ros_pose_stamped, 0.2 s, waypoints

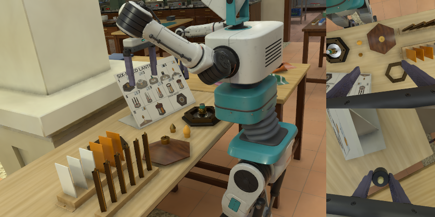R 599 -387 945, 1 0 -100, 82 -57 1, 47. L 380 223 1140, 0 0 -100, 0 100 0, 128. Base. Camera -447 1132 1502, 59 -71 -38, -80 -59 -11
right_pose: {position: {x: 0.5992, y: -0.3873, z: 0.9447}, orientation: {x: 0.886, y: 0.463, z: 0.003, w: 0.003}}
right_gripper: {position: 0.0465}
left_pose: {position: {x: 0.3803, y: 0.2233, z: 1.1402}, orientation: {x: 0.000, y: -1.000, z: 0.000, w: 0.000}}
left_gripper: {position: 0.1280}
base: {forward: 0.0000, left: 0.0000, turn_left: 0.000}

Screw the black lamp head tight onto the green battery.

right_pose: {position: {x: 0.5566, y: -0.3671, z: 0.9707}, orientation: {x: 0.818, y: 0.575, z: -0.001, w: 0.001}}
right_gripper: {position: 0.0359}
left_pose: {position: {x: 0.3800, y: 0.2232, z: 1.1402}, orientation: {x: 0.000, y: -1.000, z: 0.000, w: 0.000}}
